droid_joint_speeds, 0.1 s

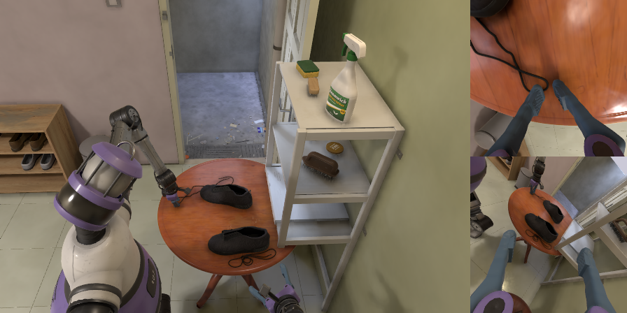R joints 60 30 -34 81 -68 89 -80, 535 -112 358, -16 89 -43, 87 33 36, 100. L joints -6 105 -54 122 -137 34 -124, 231 532 23, 12 17 -98, 0 -98 -17, 16. Torso joints 170. Camera 347 -615 1322, 11 74 -66, 99 -14 2

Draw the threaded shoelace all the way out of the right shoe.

[0.00, 0.00, 0.00, -0.01, 0.00, 0.00, 0.00, 0.00, 0.15, 0.19, -0.07, 0.15, -0.01, 0.07, 0.36, 0.84, 0.000]
